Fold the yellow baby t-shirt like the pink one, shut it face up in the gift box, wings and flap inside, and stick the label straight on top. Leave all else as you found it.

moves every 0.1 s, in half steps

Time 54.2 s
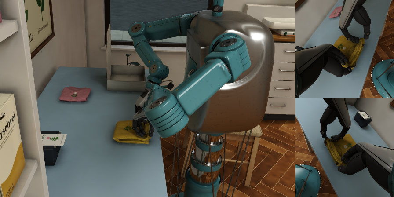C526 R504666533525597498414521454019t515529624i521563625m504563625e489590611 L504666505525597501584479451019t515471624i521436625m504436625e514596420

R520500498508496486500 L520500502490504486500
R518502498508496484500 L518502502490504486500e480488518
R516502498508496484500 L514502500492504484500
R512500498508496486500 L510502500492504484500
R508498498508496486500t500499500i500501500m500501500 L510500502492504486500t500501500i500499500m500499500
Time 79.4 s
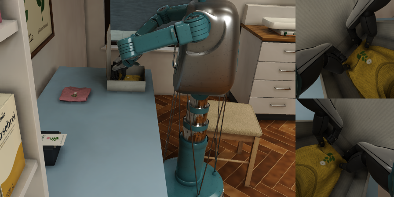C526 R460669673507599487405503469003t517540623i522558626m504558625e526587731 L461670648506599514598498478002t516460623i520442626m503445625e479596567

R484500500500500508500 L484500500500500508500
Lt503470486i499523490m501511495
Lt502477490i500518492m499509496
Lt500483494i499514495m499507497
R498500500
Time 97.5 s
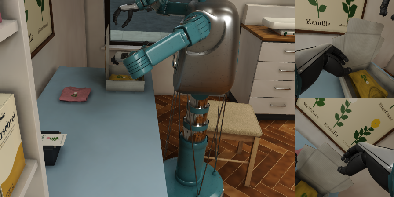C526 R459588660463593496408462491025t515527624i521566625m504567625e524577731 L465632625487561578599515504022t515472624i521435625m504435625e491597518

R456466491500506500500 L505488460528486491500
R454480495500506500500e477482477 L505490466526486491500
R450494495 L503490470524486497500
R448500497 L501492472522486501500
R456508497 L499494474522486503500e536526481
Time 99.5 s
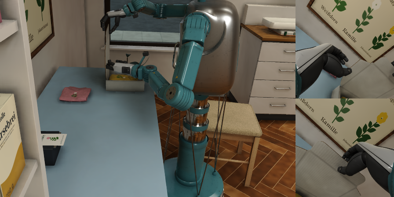C526 R443598659462593497408462494025t515527624i521566625m504567625e518581725 L458625604452504588588500548024t515473624i521433625m504434625e533625510

L500500500
hold
hold
R502502504t500502500
R502504506t501506499i500498500m500499500
Rt500503500i500499500m500498500
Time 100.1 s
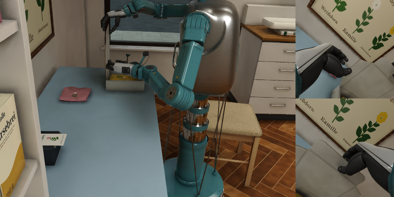C526 R443598660463593497408462494021t515530624i521566625m504566625e518581725 L458625604452504588588500548024t515473624i521433625m504434625e533625510

R500500500t500503500i500496500m500495500
Ri500499500m500499500
Rt500505498i500497499m500499499
Rt500499500i500500501m501500500
Rt500503500i500498500m500498500
Rt500504499i500497499m500497500
Rt500500501i500499500m500499501
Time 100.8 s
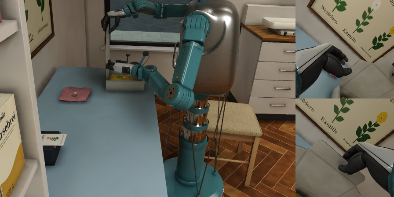C526 R443598659463593497408462494013t515534624i521562625m504562625e518581725 L458625604452504588588500548024t515473624i521433625m504434625e533625510

Rt500501500i500498500m500501500
Rt500501500i500498500m500500499
Rt500501500i500498500m500497500
Rt500502500i500499500m500498500
Rt500499501m500500501
Rt500501500m499500500
Rt500504498i500497499m500498499
Rt500502500i500497500m500496500
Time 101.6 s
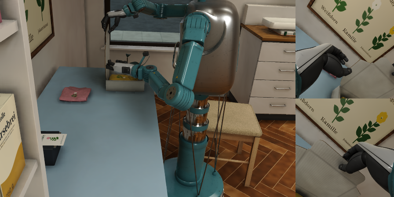C526 R443598659463593497408462494008t515536624i521559625m504560625e518581725 L458625604452504588588500548024t515473624i521433625m504434625e533625510

Rt500502500i500499500m500499500
Rt500504500i500499500
Rt500500501i500499500m500498500
Rt500500499m500499500
Rt500503498i500497499m500497499
Rt500505498i500496499m500497499
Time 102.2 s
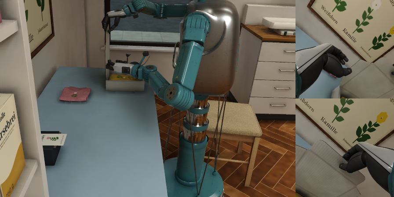C526 R443598659463593497408462494001t515540623i521556625m504556625e518581725 L458625604452504588588500548024t515473624i521433625m504434625e533625510

hold
R502500500500500502500
R506502500500500512500
R510504502499500522500
R514504502497500528500
R516504502497500528500
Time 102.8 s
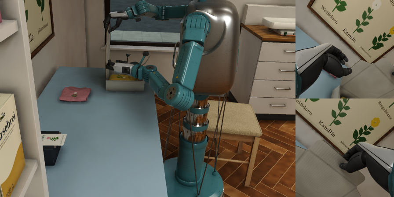C526 R445598660451587497413450494001t515540623i521556625m504556625e521585728 L458625604452504588588500548024t515473624i521433625m504434625e533625510

R514506502497500528500
R512508500499500528500e522528511
R512508500499500528500e522530509
R514510500497500528500e524534507
R512512502497500530500
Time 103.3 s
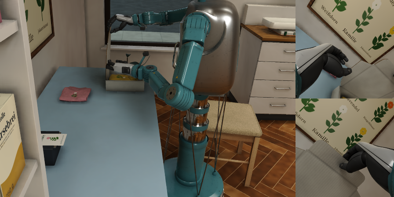C526 R448599660430571496429430495002t515540623i522557625m504556625e528593730 L458625604452504588588500548024t515473624i521433625m504434625e533625510

R512512502497500530500
R510514500497500528500
R510516500497500528500
R508518502499500528500t501502500
R508518502499500528500e522532497
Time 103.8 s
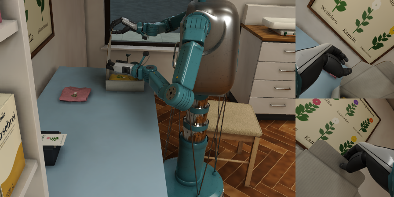C526 R451600660414550494450414497003t515541623i522560626m504557625e535603731 L458625604452504588588500548024t515473624i521433625m504434625e533625510

R506520502497500528500e520530494
R504522500497500528500
R504524500499500528500
R504524500499500528500
R502526500497500528500
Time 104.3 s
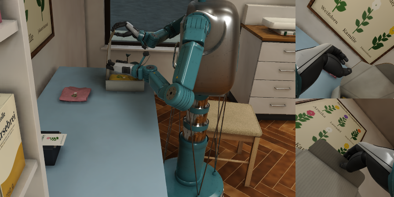C526 R453602660404526494474404498003t515542623i522562627m504558626e539610729 L458625604452504588588500548024t515473624i521433625m504434625e533626510

R500526500497500526500
R498520500500500516500
hold
R496510500
hold
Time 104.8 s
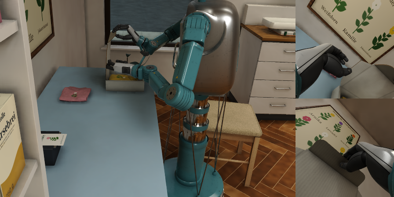C526 R453603660401513493487401499002t515542623i522561626m504558626e541614727 L458625604452504588588500548024t515473624i521433625m504434625e533626510

Rt501499500i499491497
hold
R496512500500502502500
R498518500500502508500m501496498
R500522502500500510500
